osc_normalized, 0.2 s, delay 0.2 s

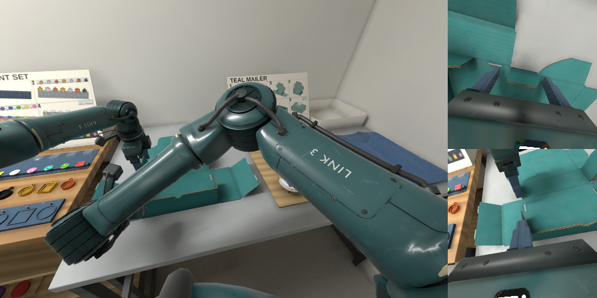R 437 162 86, 78 2 -62, 1 -100 -2, 0. L 607 164 53, 1 -1 -100, 100 1 1, 90. Base. Camera 112 -20 461, 78 -18 -61, -22 -97 0

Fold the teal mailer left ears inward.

[0.000, 0.000, 0.000, 0.000, 0.000, 0.000, 1.00, 0.001, -0.003, -0.001, 0.000, 0.000, 0.000, -0.63, 0.000, 0.000, 0.000]
